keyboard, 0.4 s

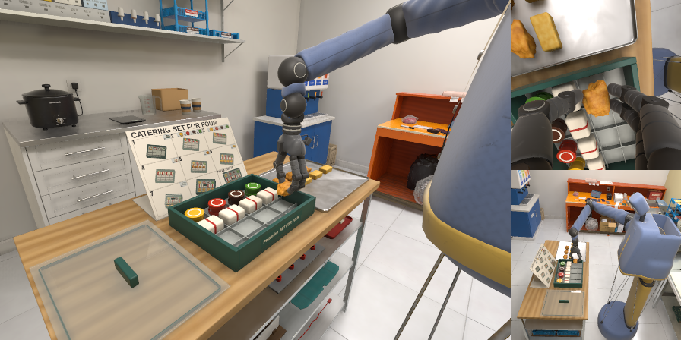R 123 370 806, 1 100 -2, 50 -2 -87, 42, tips 0 -33 176, 15 28 178, -15 34 178. Base. Camera 471, 1 37 93, 100 -3 0

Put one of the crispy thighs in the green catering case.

> a2 f43 w3 e1 x15
